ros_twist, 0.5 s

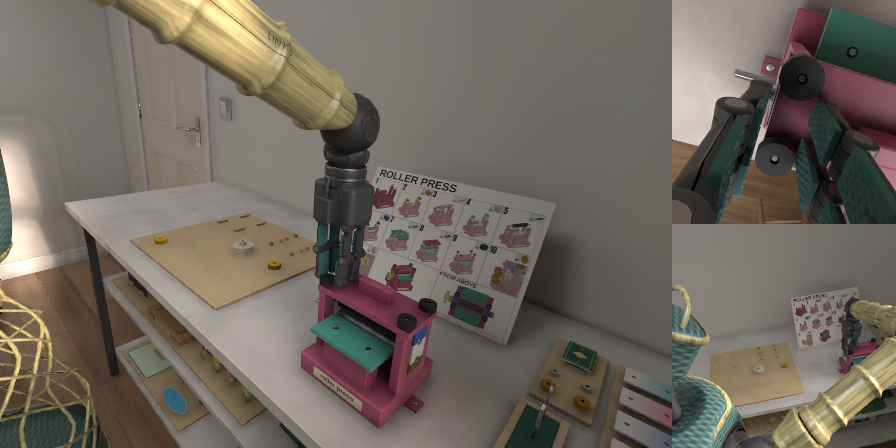R 809 -361 170, 0 0 -100, 51 -86 0, 29. Base. Camera 635 -856 442, 30 89 -35, 95 -29 7

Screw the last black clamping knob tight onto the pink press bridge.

twist: {linear: {x: -0.037, y: -0.027, z: 0.000}, angular: {x: 0.00, y: 0.00, z: 0.00}}
gripper: {position: 0.029}
cmd_vel: {linear: {x: 0.000, y: 0.000}, angular: {z: 0.002}}
